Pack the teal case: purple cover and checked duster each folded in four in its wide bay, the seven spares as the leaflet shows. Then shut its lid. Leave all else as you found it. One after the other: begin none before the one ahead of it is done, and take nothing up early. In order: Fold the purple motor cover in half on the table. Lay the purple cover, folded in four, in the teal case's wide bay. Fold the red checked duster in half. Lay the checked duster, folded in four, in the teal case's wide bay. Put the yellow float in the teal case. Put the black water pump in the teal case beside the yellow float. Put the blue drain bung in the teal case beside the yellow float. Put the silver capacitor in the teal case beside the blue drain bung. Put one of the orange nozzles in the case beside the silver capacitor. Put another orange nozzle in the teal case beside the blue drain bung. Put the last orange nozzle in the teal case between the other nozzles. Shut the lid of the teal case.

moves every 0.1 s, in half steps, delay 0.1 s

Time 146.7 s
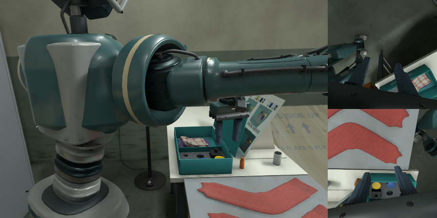C516 R546578403499600500403499475048e571514333 L438552484499600500572500569050e364504486

hold
hold
hold
hold
R539516516507510502504
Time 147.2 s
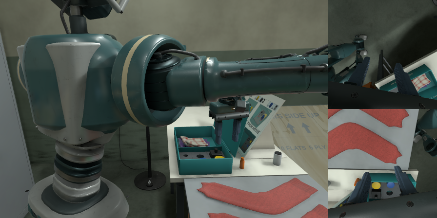C516 R546578403499600500403500475048e571514333 L438552484499600500572500569050e364504486

R580532530512522503507
R598540534517526502500
R598540534517526502503
R598540534516526501500
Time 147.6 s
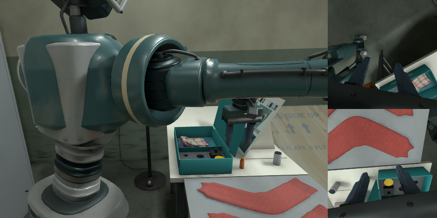C516 R559584408498600508401499487055e570517331 L438552484499600500572500569050e364504486

R598540537517528500500
R599540539519528498500e503506518
R598540541519528498500e508504527
R594538549518528497500
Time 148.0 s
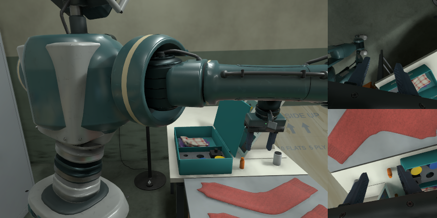C516 R580593415501598520400499507058e571519333 L438552484499600500572500569050e364504486

R586538558518528497500
R580536570518528497500
R574536579518528494500
R569534586518528494500
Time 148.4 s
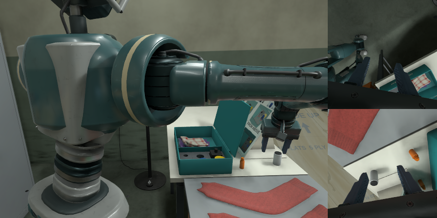C516 R599601426508595530404499527058e573522343 L438552484499600500572500569050e364504486

R561532582515528494500e501522584
R537518552509518496500
R514504522
hold
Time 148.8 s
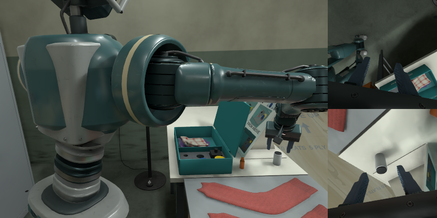C516 R611607441518591537410500543058e573527358 L438552484499600500572500569050e364504486

R498500501502500499500
hold
hold
R506520508500500500494
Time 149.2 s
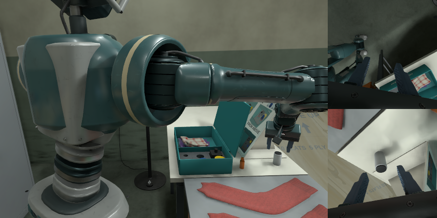C516 R611607441519591538410500544058e573527358 L438552484499600500572500569050e364504486

R512542516
R514554522500500500493
R513548520
R508528511
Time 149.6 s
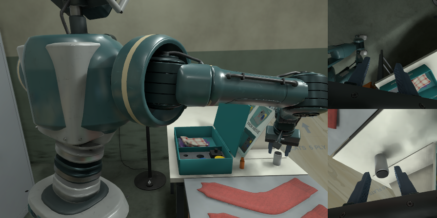C516 R613614444519591538410500544046e572532364 L438552484499600500572500569050e364504486

R502510503
hold
R500500500500500500493
hold
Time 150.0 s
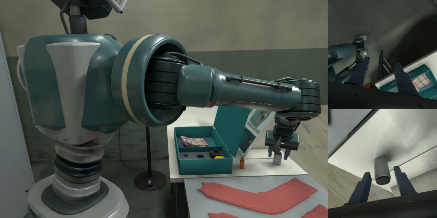C516 R614618445519591538410500544046e571534367 L438552484499600500572500569050e364504486

R500498500500500500493
hold
R500500500500500500493
hold
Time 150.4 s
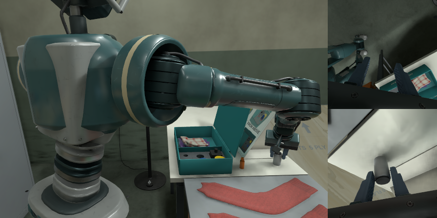C516 R614618445519591538410500544032e571534367 L438552484499600500572500569050e364504486

R500500500500500500493
hold
R500496500
R502472499
R502444499
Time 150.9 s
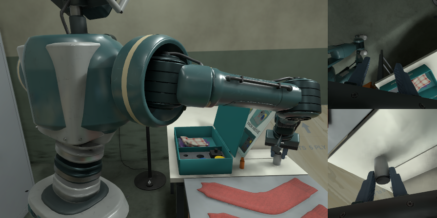C516 R614617445519591538410500544028e571534366 L438552484499600500572500569050e364504486

R500428500e508460481
R500432500e506462485
R500458500
R500486500
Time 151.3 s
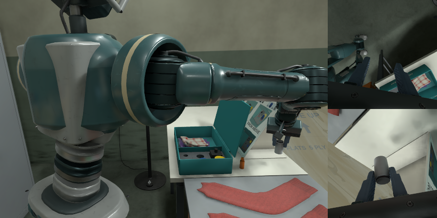C516 R614603445519591538410500544028e573527363 L438552484499600500572500569050e364504486

hold
hold
R476496465
R455492429500502500500
R443488410
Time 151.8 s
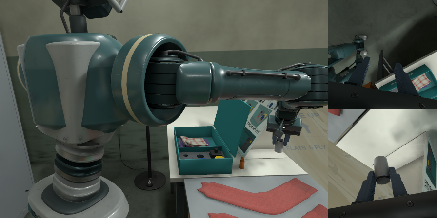C516 R613603443519591538410500544028e573525359 L438552484499600500572500569050e364504486

R439486415
R431488421
R426486431498502501500
R418484444
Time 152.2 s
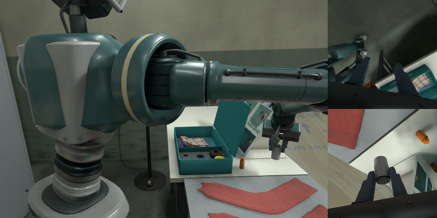C516 R600600426519590538411500545028e572522338 L438552484499600500572500569050e364504486

R410482460501502502500
R400482477
R397482489498502501500e497494490
R398482501498502501500e506492511
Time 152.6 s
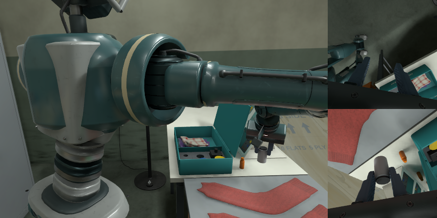C516 R581596417520590538411500546028e569522326 L438552484499600500572500569050e364504486

R400484513
R404486529498502501500
R411488544
R417492557
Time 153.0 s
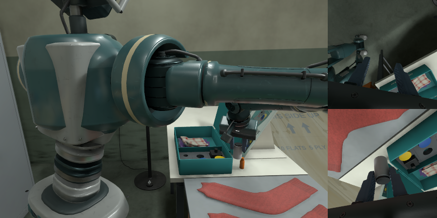C516 R560593420521591537412500548028e571521332 L438552484499600500572500569050e364504486

R423498565501502502500e513498615
R427504569
R431510574500502500500
R433518575498502501500
